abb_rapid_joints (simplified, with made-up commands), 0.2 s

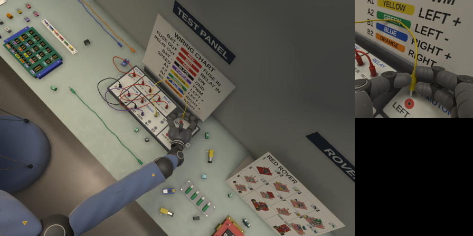R joints 63 60 -80 65 -16 32 149, 1011 -530 78, 66 62 -42, 71 -70 8, 5, tips 0 -16 159, 15 11 160, -15 12 160. Torso joints 721. Base. Camera 619 -747 1277, 28 17 -94, 83 -53 15
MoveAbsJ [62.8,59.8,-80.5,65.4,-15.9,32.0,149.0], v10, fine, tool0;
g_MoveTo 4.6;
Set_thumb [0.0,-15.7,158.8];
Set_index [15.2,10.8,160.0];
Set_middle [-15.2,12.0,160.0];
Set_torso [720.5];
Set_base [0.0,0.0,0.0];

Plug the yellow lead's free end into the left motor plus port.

MoveAbsJ [62.6,59.9,-80.4,65.3,-15.8,32.2,148.9], v20, fine, tool0;
g_MoveTo 0.0;
Set_thumb [0.0,-12.3,157.2];
Set_index [15.2,8.2,158.6];
Set_middle [-15.2,9.0,158.6];
